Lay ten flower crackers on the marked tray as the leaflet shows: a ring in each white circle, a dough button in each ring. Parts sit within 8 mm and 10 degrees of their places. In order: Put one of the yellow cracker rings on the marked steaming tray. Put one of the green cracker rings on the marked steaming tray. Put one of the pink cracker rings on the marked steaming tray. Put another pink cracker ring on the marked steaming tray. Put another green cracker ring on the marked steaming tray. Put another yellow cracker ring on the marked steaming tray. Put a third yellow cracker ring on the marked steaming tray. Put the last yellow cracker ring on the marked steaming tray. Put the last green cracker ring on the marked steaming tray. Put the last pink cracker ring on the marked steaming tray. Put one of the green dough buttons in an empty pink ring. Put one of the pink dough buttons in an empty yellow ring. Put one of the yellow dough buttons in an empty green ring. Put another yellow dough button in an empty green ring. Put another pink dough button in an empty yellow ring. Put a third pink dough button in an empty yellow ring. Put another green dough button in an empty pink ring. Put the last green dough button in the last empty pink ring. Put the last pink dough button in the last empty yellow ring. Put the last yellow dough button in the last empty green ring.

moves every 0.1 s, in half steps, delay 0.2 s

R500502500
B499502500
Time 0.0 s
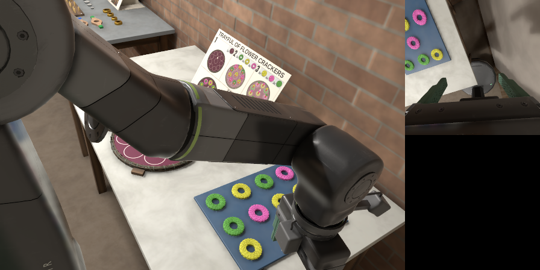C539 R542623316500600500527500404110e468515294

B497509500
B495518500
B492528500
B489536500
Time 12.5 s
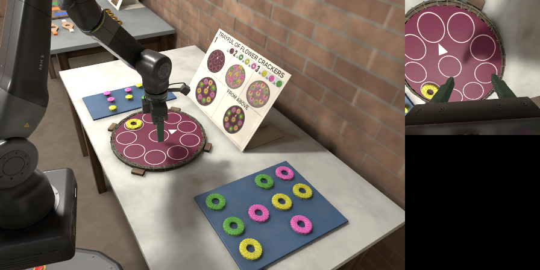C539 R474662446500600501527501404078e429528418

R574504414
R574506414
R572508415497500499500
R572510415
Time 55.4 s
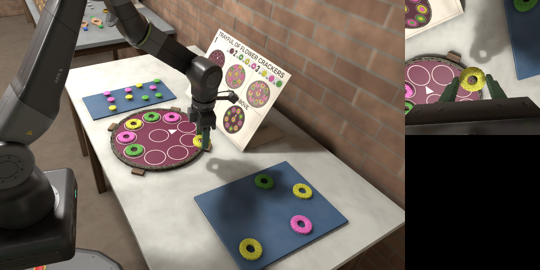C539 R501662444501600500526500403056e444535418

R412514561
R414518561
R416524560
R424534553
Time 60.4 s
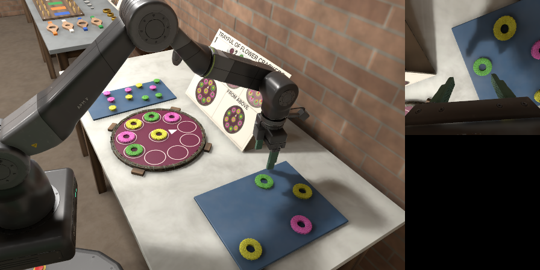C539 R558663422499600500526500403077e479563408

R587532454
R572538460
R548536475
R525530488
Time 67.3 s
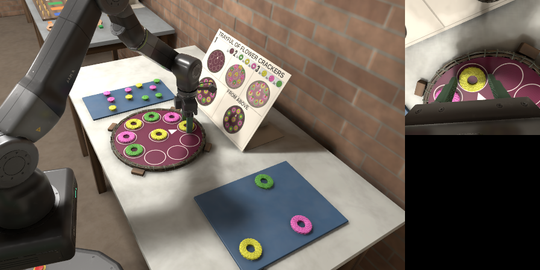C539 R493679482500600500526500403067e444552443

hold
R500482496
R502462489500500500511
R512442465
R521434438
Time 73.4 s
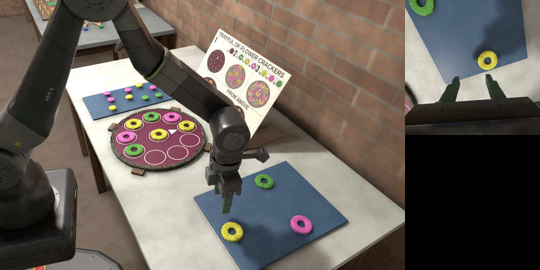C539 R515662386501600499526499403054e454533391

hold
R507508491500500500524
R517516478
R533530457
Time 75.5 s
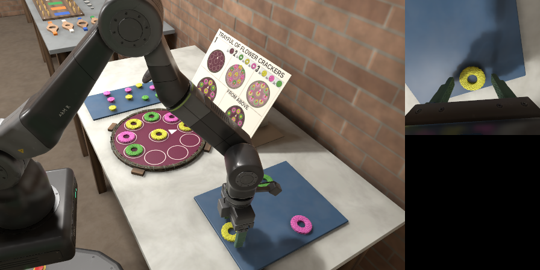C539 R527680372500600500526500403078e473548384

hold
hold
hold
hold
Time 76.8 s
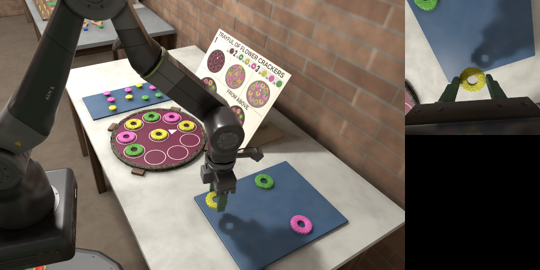C539 R512664389500600500525500403056e454533392

R426498586
R426502586
R426504586
R425506584
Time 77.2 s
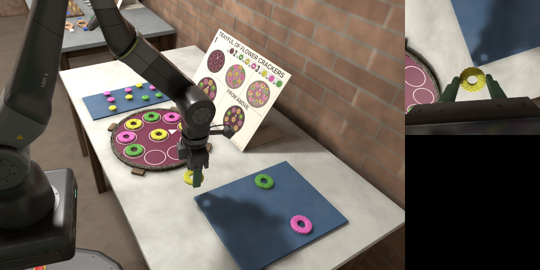C539 R497663408501600500525499403056e444529401

R425510584
R425516584
R429522583
R436534574
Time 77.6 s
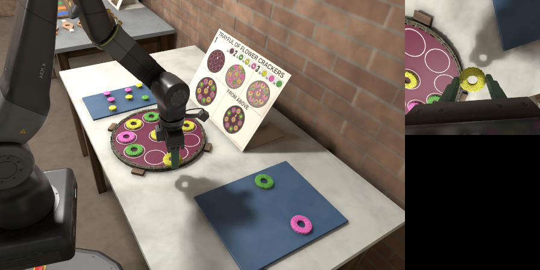C539 R481665426501600499525499403056e435527410

R447542563
R464540541
R481530522
R493518509
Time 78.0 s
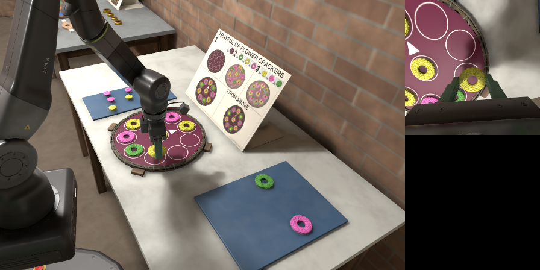C539 R469672439501600499526499403056e432531421

hold
hold
hold
hold
hold
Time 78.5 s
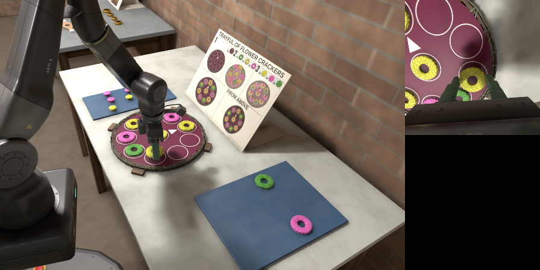C539 R468674440500600500526500403056e433532423

R501502497
hold
R501502497
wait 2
R498514501
R498524501
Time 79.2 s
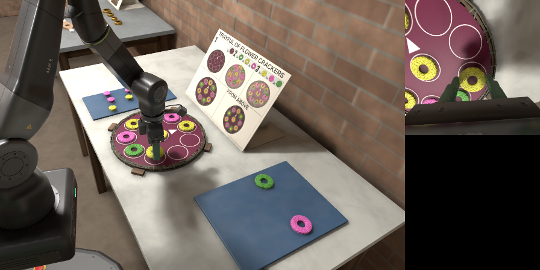C539 R469674440500600500525500403056e433532423

R499526498
R499520498500500500511
R499512498
hold
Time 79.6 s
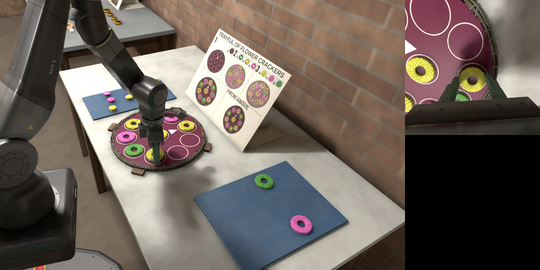C539 R469678440500600500526500403056e436535426

R500502500
hold
hold
hold
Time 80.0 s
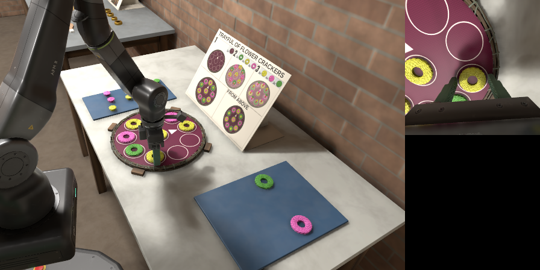C539 R469679440500600500526500403067e436535426

hold
R502484499
R507464497500500500511
R531444490
R558436484
R583448477
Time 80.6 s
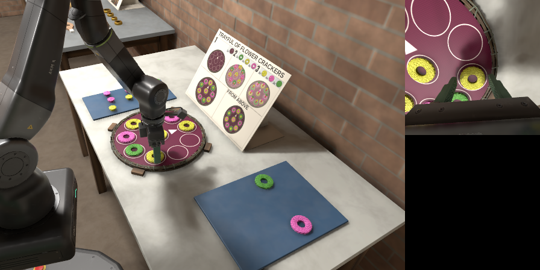C539 R470674439500600500526500403067e434531421

R597468474
R605486473
R607492472
R607498472
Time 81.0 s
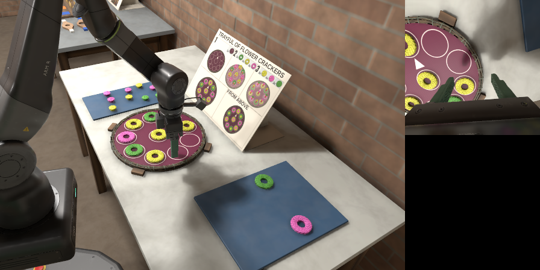C539 R488664435500600500526500403078e440531414

R607500472
R607502472
R606504470
R606506470
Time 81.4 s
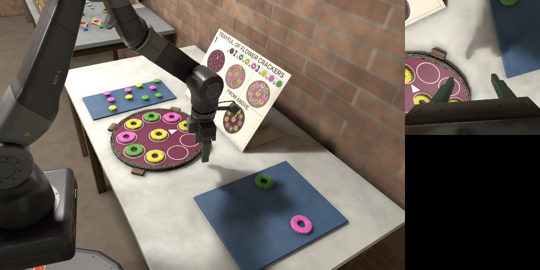C539 R511663429500600500526500403078e453538411

R607510472
R607516472
R603522474
R591530476
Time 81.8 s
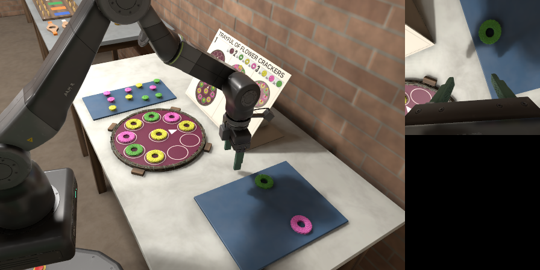C539 R534664423499600500526500403078e467548409

R576536480
R551536487
R527528492
R509514496
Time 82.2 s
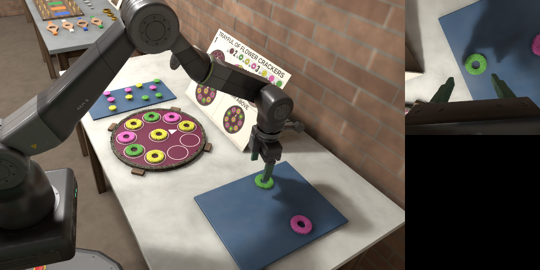C539 R553671418499600500525500403078e478561408

hold
hold
hold
hold
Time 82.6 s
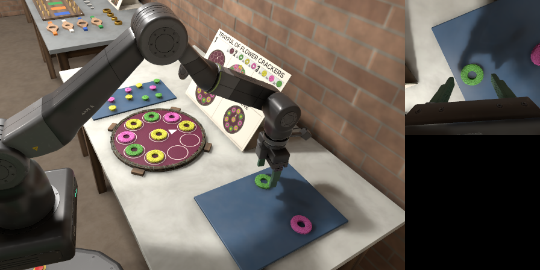C539 R555673417500600500526500403078e480563408

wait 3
R496518500
R496534500
R496536501
R498524501500500500477
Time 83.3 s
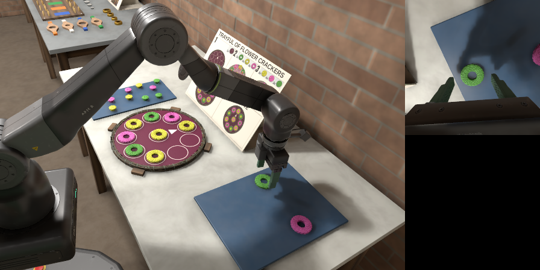C539 R555677417500600500526500403078e480564408

R497512499
R499506498
hold
hold
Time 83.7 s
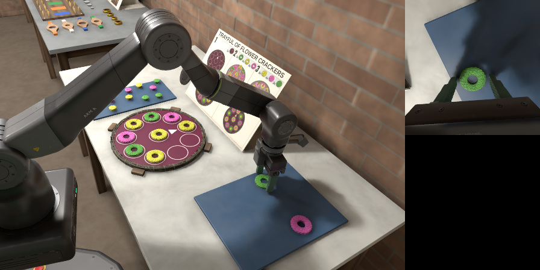C539 R555680418500600500526500403056e481566408

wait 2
R498484501
R493464505
R476440516502492499500
R458430531500486500500
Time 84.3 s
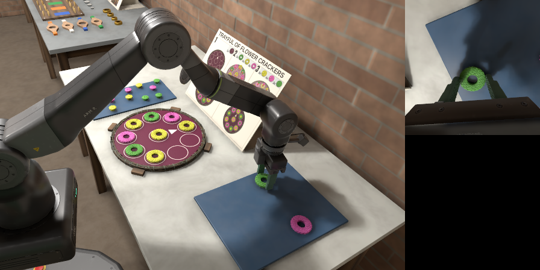C539 R554676418500600500525500403056e480564408

R437442548500484500500
R420466560500486500500
R413482565500486500500
R412490566500486500500
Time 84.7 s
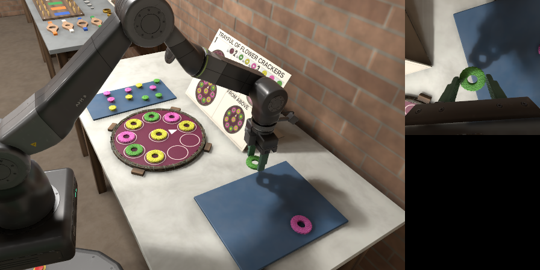C539 R542665427500600500535500406056e469552411

R412496566500486500500
R412500566500488500500
R412504566501488502500
R413508565501486502500
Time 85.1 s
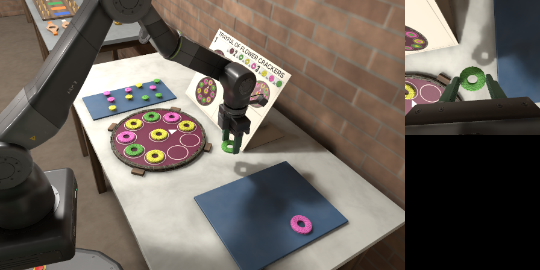C539 R524663442501600500545499411056e458544418

R413514565500486500500
R415520562500486500500
R423530557501488502500
R439538547501490502500
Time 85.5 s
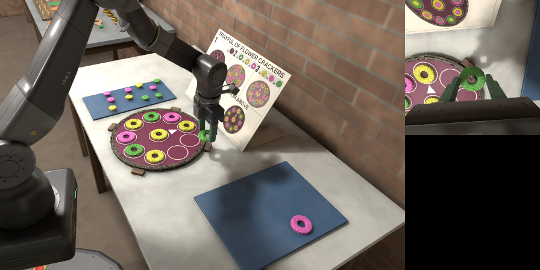C539 R505666456501600499554499416056e448541426

R458536531500492500500
R478528515
R491514505503498501500
R498506501
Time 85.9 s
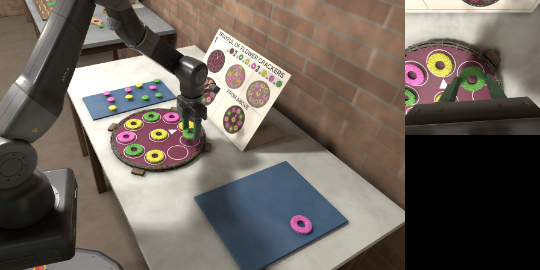C539 R496673463500600499558499419056e445544432

hold
hold
hold
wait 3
R499502498
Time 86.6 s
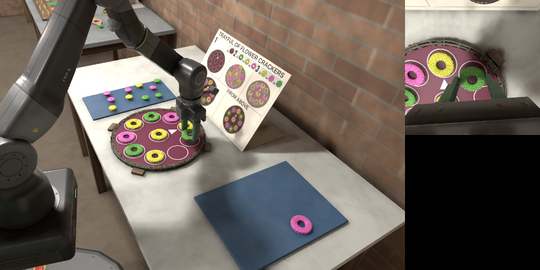C539 R496674463500600500559500419056e445544432

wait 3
R499512498
R499524498499500498500
R499526498
R500520500500500500511
hold
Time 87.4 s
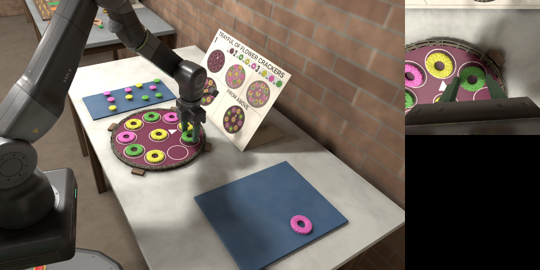C539 R496677463500600500559500419056e447546434

R500504500
R499502498
hold
hold
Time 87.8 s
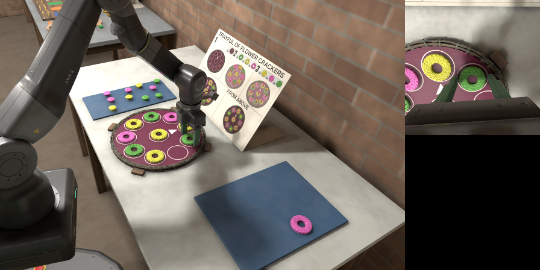C539 R496679463500600500559500419067e447547434

hold
R501482497
R505462492500500500511
R522442474
R542436454
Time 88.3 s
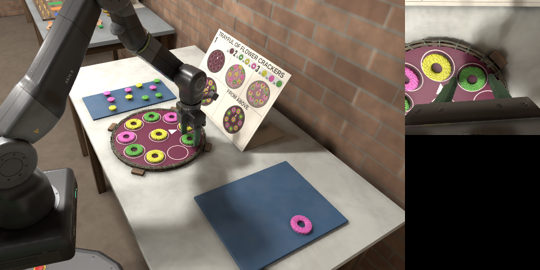C539 R496676463500600500559500419067e446545432

R561446436
R570466424
R574482418
R576490418
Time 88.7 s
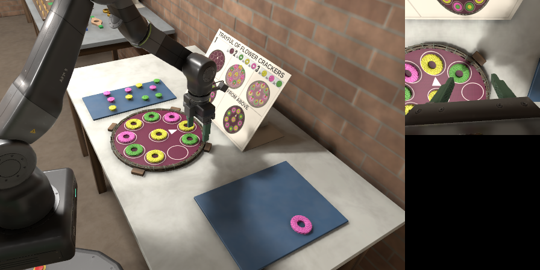C539 R506664452500600500559500419078e449540422

R578496417
R578498417
R578498417
R576500418
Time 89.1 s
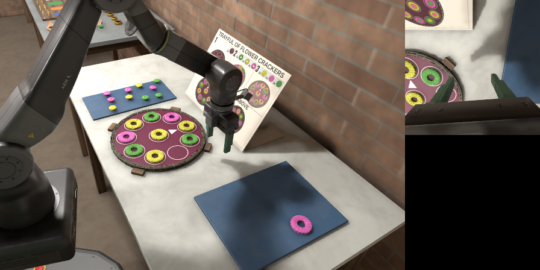C539 R523662435500600500559500419078e458542413

R576500418
R578502417
R578504417
R576508418
